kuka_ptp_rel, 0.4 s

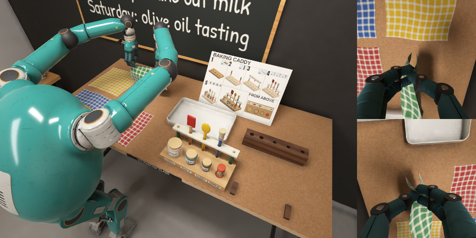R joints 115 38 -72 55 95 -98 -140, 627 -100 183, -1 0 -100, -100 -4 1, 0, tips 0 -5 141, 12 8 145, -12 8 145. L joints 116 39 -73 58 -84 98 46, 620 98 183, -1 0 -100, 100 3 -1, 0, tips 0 -6 141, 12 -15 144, -12 -15 145. Torso joints 420. Base. Camera -193 -674 828, 61 35 -71, 50 -87 0

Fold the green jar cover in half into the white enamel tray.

R: PTP_REL {A1 -0.05, A2 0.13, A3 0.02, A4 0.11, A5 0.02, A6 0.03, A7 -0.03}
L: PTP_REL {A1 0.05, A2 -0.13, A3 -0.03, A4 -0.11, A5 -0.02, A6 0.03, A7 0.03}
SET_base({forward 0.0, left -5.0, turn_left 0.00})
